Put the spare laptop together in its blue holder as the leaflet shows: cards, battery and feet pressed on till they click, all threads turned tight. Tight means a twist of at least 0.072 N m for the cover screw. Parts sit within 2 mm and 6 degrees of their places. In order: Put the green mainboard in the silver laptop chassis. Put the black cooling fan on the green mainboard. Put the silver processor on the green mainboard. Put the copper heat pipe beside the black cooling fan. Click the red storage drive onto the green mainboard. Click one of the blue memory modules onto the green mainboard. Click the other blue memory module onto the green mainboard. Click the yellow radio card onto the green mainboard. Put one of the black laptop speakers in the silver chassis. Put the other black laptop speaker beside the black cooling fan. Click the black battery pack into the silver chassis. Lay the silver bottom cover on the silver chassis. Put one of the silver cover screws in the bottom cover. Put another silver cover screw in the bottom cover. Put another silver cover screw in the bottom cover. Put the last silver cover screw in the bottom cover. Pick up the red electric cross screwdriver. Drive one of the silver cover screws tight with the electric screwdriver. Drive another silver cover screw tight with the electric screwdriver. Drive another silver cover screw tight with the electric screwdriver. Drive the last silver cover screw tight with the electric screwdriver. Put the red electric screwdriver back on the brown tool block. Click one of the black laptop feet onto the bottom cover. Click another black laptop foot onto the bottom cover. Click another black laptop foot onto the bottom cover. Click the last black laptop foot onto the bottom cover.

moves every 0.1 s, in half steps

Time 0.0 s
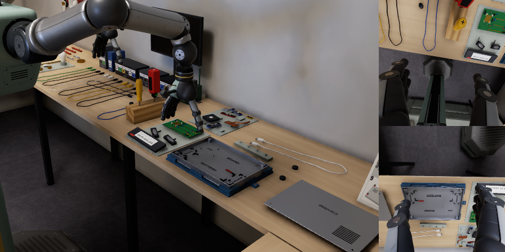C525 R498633551499600501426499567126t500425645i523574647m500574647r477574647e449536500 L416610657499600500574501433126t500576645i523426647m500426647r477426647e346519678

R497498500 L497498500
hold
R496498498
R496498495502502499500
R494498492503504500500
R493498490504504502500
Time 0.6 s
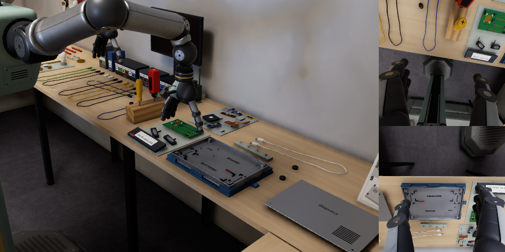C525 R497633550499600502427498568126t500425645i523574647m500574647r477574647e448536499 L416610657499600500574501433126t500576645i523426647m500426647r477426647e346519678

R493500490506504501500
R493502490506504501500
R492504489506506501500e494518482
R490506490507506502500e493524478
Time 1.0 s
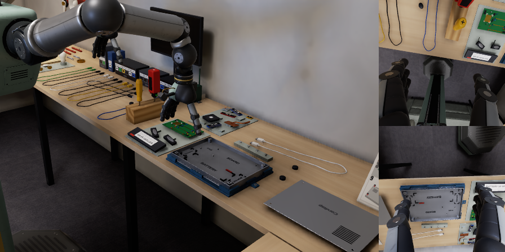C525 R496634548498600506429495570126t500425645i523574647m500574647r477574647e446539495 L416610657499600500574501433126t500576645i523426647m500426647r477426647e346519678

R487508492510506503500e493526478
R486510495511506504500e493528478
R484512499511506504500e496532481
R484514502511504504500e496534481
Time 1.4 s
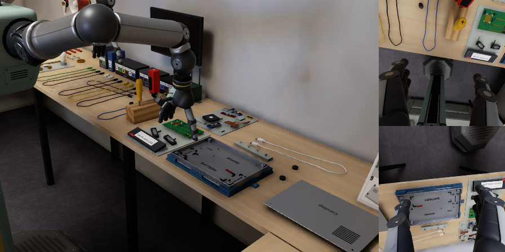C525 R494637547496599514433487573126t500425645i523574647m500574647r477574647e444544489 L416610657499600500574501433126t500576645i523426647m500426647r477426647e346519678

R482514509511502504500e497536482
R481514514511502504500e499538486
R482516519512502506500e502540489
R481516524512500506500e504540492
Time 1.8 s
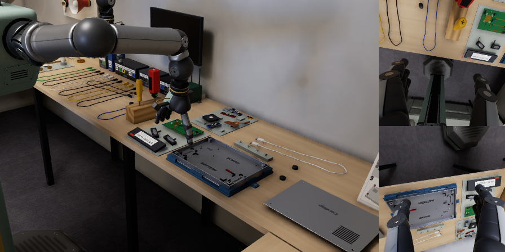C525 R491640550492597522435478573126t500425645i523574647m500574647r477574647e443551486 L416610657499600500574501433126t500576645i523426647m500426647r477426647e346519678

R480514530512498506500e505542494
R481512532512498506500e506540495
R481512534512498506500e508536501
R483508538511496504500e511532504
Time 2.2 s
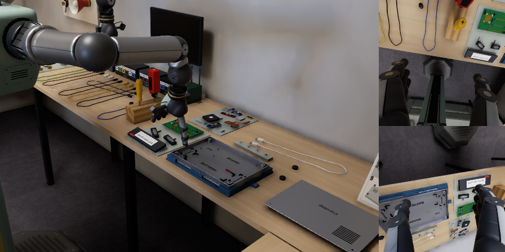C525 R487643558487594531435468569126t500425645i523574647m500574647r477574647e444559485 L416610657499600500574501433126t500576645i523426647m500426647r477426647e346519678

R481506539510494503500e511532504
R483502540510494503500e513528510
R484502539510494503500e514526512
R485500536507494502500e515524514
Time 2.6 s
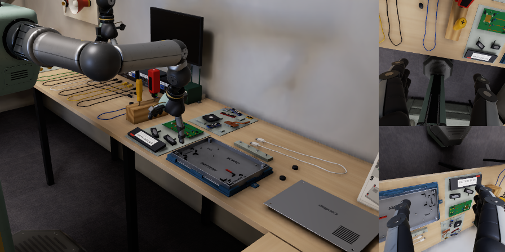C525 R484645566483591537433462564126t500425645i523574647m500574647r477574647e446565486 L416610657499600500574501433126t500576645i523426647m500426647r477426647e346519678

R488498534507494502500e515518514
R488496531506494501500e514512512
R489494528506494501500e514510512
R490494523506494501500e511510512
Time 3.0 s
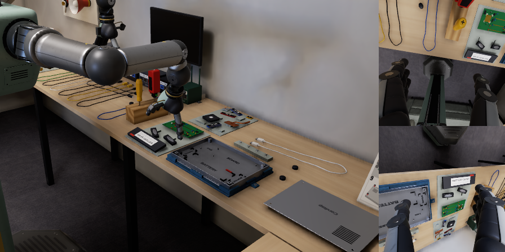C525 R482644574480590540431458559126t500425645i523574647m500574647r477574647e448568488 L416610657499600500574501433126t500576645i523426647m500426647r477426647e346519678

R490494520
R492496516502496499500
R494496512
R496496508
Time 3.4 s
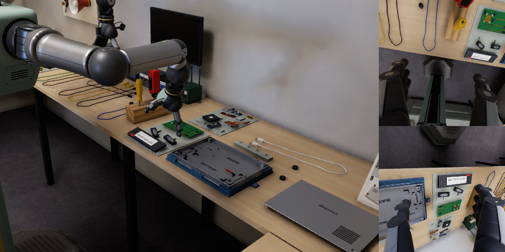C525 R481644577479589541429458556126t500425645i523574647m500574647r477574647e450569490 L416610657499600500574501433126t500576645i523426647m500426647r477426647e346519678

hold
R496498501
hold
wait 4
R496496501
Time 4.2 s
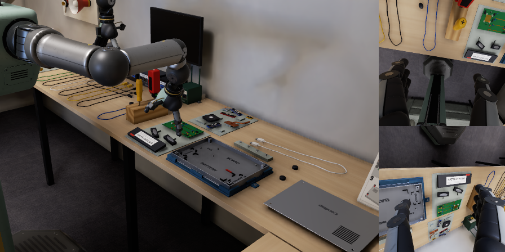C525 R480644578479589541429458556126t500425645i523574647m500574647r477574647e450569490 L416610657499600500574501433126t500576645i523426647m500426647r477426647e346519678

hold
hold
hold
R496498501501498502500
R490500507500496500500
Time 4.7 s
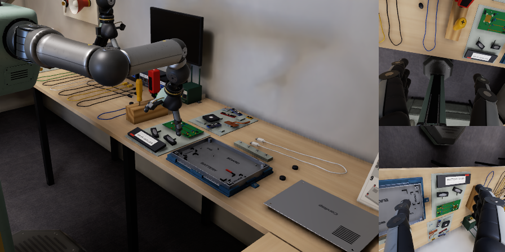C525 R480644578478588541429457555126t500425645i523574647m500574647r477574647e450569490 L416610657499600500574501433126t500576645i523426647m500426647r477426647e346519678

R483502520499490498500
R475504534499484498500
R468506541498480497500
R463506547495476494500
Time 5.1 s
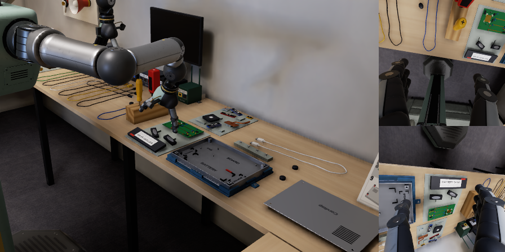C525 R475645585475590537421459546126t500425645i523574647m500574647r477574647e454570495 L416610657499600500574501433126t500576645i523426647m500426647r477426647e346519678

R460504550494472492500e534494549 Le503500498
R459502548493468490500e535484557
R459496548491462484500e536472565
R463494537488464481500e531464565
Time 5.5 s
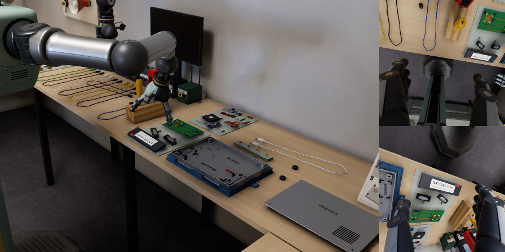C525 R466646595476594525409469528126t500425645i523574647m500574647r477574647e461568506 L416610657499600500574501433126t500576645i523426647m500426647r477426647e346519678

R472494526487466482500e527458562
R480490517486468481500e523454560
R490486507486472478500e514448552
R497484500486474478500e509448548
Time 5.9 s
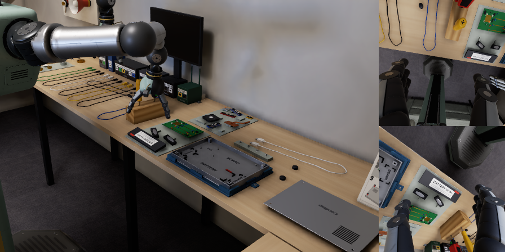C525 R464645598485598512402483510126t500425645i523574647m500574647r477574647e465558518 L416610657499600500574501433126t500576645i523426647m500426647r477426647e346519677

R502482493486478481500e504450542
R506484491488484484500e499452533
R507484490489488486500e499464526
R506486491492492489500e499474518
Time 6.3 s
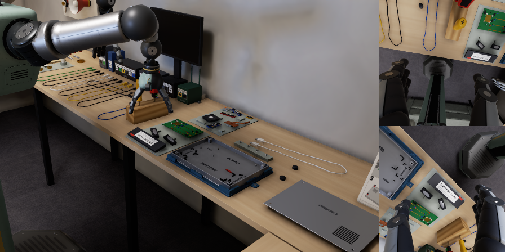C525 R466641596498600501400498497126t500425645i523574647m500574647r477574647e465548525 L416610657499600500574501433126t500576645i523426647m500426647r477426647e346519677

R502494493495494494500e500484513
hold
R497498500
hold
hold
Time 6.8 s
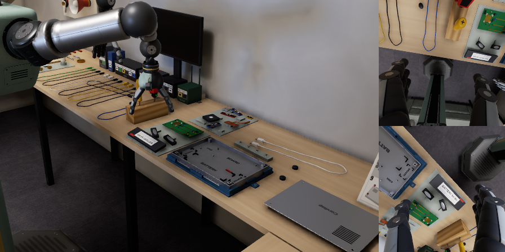C525 R466641595500600500400500495126t500425645i523574647m500574647r477574647e465546526 L416610657499600500574501433126t500576645i523426647m500426647r477426647e346519677

Rt500503500i500497500m500497500r500497500 L477504510500492500500
Rt500507500i500493500m500493500r500493500 L454512519500482500500
Rt500510500i500490500m500490500r500490500 L431520531499470498500
Rt500511500i500490500m500490500r500490500 L414524539499462498500
